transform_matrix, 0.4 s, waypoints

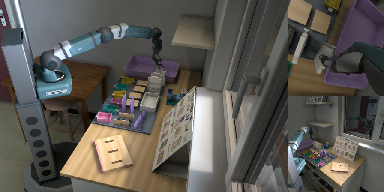R 794 33 171, 49 -50 -72, -27 70 -67, 0, tips 59 51 113, 21 47 121, 5 40 64. Base. Camera 49 -1319 948, 34 75 -56, 92 -38 5
matrix: -0.830 -0.271 0.487 0.794 -0.519 0.696 -0.497 0.033 -0.205 -0.665 -0.718 0.171; gripper: 0.000; thumb: 0.059 0.051 0.113; index: 0.021 0.047 0.121; middle: 0.005 0.040 0.064
base: 0.000 0.000 0.000

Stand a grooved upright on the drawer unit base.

matrix: -0.826 -0.277 0.491 0.795 -0.526 0.693 -0.493 0.033 -0.204 -0.665 -0.718 0.144; thumb: 0.059 0.050 0.113
